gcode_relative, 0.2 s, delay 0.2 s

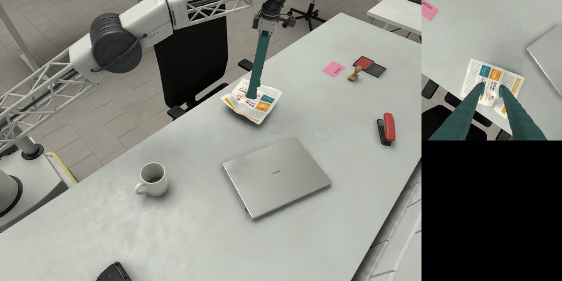R 503 1037 841, 0 0 -100, 46 -89 0, 60. Camera 943 306 1535, -41 45 -79, 70 71 4

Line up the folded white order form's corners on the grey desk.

G91 G1 X1.4 Y4.9 Z-17.7 A0.0 B-0.1 C-0.6 S59.7
